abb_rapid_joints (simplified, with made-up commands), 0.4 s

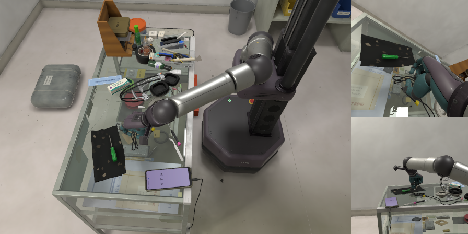R joints -75 67 -63 52 22 60 58, 572 465 792, 6 -2 -100, 95 -29 6, 8, tips 17 30 107, 18 64 107, 6 43 74, -10 40 66, -22 39 60. Torso joints 470. Camera 385 966 1631, 3 -58 -81, -100 -6 0
MoveAbsJ [-74.7,66.7,-62.8,51.8,21.7,59.7,57.8], v10, fine, tool0;
g_MoveTo 8.2;
Set_thumb [17.4,30.4,106.7];
Set_index [17.8,64.0,107.3];
Set_middle [6.5,43.2,73.9];
Set_ring [-9.8,40.2,65.7];
Set_little [-21.5,38.9,59.7];
Set_torso [469.7];

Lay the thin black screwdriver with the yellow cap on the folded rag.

MoveAbsJ [-79.2,69.0,-66.9,54.1,20.4,68.6,72.2], v100, fine, tool0;
g_MoveTo 8.6;
Set_thumb [17.4,30.1,106.9];
Set_index [17.8,64.2,107.4];
Set_middle [6.5,43.4,73.8];
Set_ring [-9.9,40.2,65.7];
Set_little [-21.3,39.0,59.8];
